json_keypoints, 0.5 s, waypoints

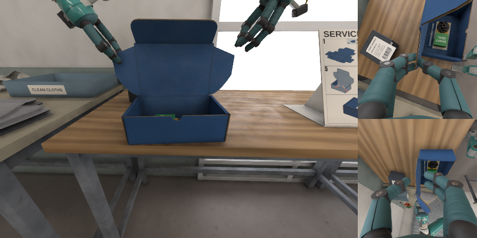R 609 -182 226, 11 50 -86, -99 -2 -13, 28, tips 0 -23 145, 12 22 147, -12 22 147. L 605 162 186, 22 -49 -85, -97 -20 -14, 0, tips 0 7 143, 12 -7 145, -12 -8 145. Base. Head -1 26. Camera 192 -2 199, 90 -1 -44, -2 -100 0
{"right": {"points": [595.9, -241.2, 329.5, 632.6, -181.2, 229.3, 585.2, -182.0, 223.0], "thumb": [0.0, -22.9, 145.5], "index": [11.5, 21.6, 146.9], "middle": [-11.5, 22.4, 146.5]}, "left": {"points": [578.5, 219.8, 287.4, 594.8, 159.6, 184.4, 614.2, 163.5, 187.2], "thumb": [0.0, 7.0, 143.2], "index": [11.5, -6.8, 144.8], "middle": [-11.5, -7.9, 144.9]}, "base": [0.0, 0.0, 0.000], "head": [-0.017, 0.452]}

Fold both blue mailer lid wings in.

{"right": {"points": [607.9, -220.2, 293.3, 636.5, -159.6, 192.2, 602.3, -161.0, 187.6], "thumb": [0.0, -16.4, 145.2], "index": [11.5, 15.1, 146.6], "middle": [-11.5, 16.0, 146.3]}, "left": {"points": [578.4, 219.8, 287.5, 594.8, 159.5, 184.6, 614.2, 163.5, 187.3], "thumb": [0.0, -11.0, 133.1], "index": [11.5, 6.0, 138.5], "middle": [-11.5, 6.9, 137.9]}, "base": [-0.5, 0.2, 0.000]}
